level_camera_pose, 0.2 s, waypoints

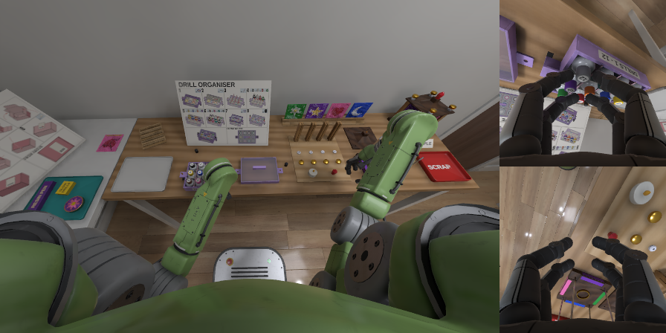R 417 566 314, 0 100 0, -50 0 87, 26, tips 18 -21 146, 18 21 147, -18 21 147, -18 -21 147. L -144 621 331, -25 87 43, -86 1 -51, 25, tips 18 21 147, 18 -21 147, -18 -12 144, -18 12 144. Base. Camera 685, 0 85 53, 100 0 0
R604642329500600500450500587026t500500500i500500500m500500500r500500500 L464655333475587543414501449025t500500500i500500500m500500500r500500500 B500500500

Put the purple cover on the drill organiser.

Rt500500501i500501500m500501500r500499500 L464655333475587543414501449029t500501500i500498500m500492503r500509503
